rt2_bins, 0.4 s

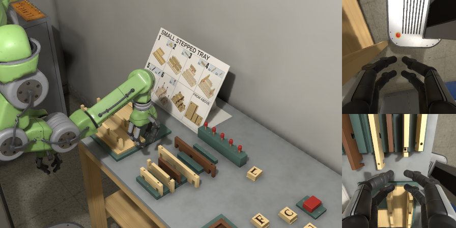R 450 -105 910, 0 2 -100, -96 -26 0, 20, tips 18 -18 147, 18 18 146, -18 19 147, -18 -18 147. L 134 194 631, 0 0 -100, -100 0 0, 9, tips 18 13 147, 18 -12 146, -18 -12 147, -18 13 146. Base. Camera 27 -1282 1980, 33 72 -61, 91 -41 0

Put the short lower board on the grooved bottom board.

0 135 59 122 128 128 128 214 128 128 128 128 128 128 128 128 128 128 128 128 128 128 128 128 128 128 236 128 128 128 128 128 128 128 128 128 128 128 128 128 128 128
